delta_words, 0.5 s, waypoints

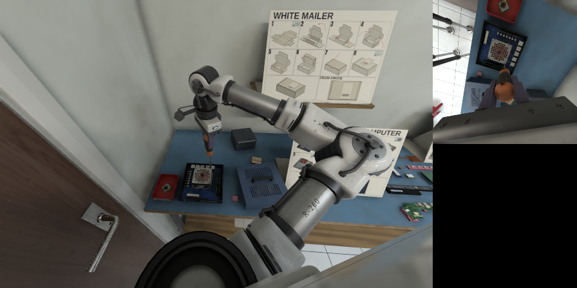R -30 377 388, 1 100 0, -48 0 88, 31. Base. Head -16 45. Camera 620, 0 71 71, 100 0 0

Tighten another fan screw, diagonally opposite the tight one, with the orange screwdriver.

R right 2 down 4 near 2 ccw 55 close 10 E500500
